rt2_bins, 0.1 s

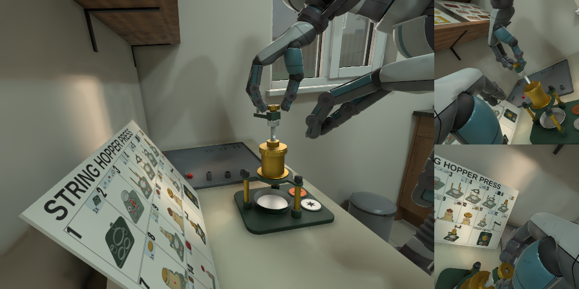R 593 -27 288, 0 -1 -100, 95 -30 1, 28, tips 21 34 153, 34 84 154, 9 82 155. L 535 192 235, 26 -36 -89, -51 73 -45, 119, tips 21 14 152, 30 -130 154, 6 -130 154. Base. Camera 742 435 344, -1 -95 -30, -100 4 -7

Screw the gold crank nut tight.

0 128 128 128 128 128 159 192 128 128 128 128 128 128 128 129 128 128 128 128 128 128 128 0 128 128 128 128 128 128 128 128 128 128 128 128
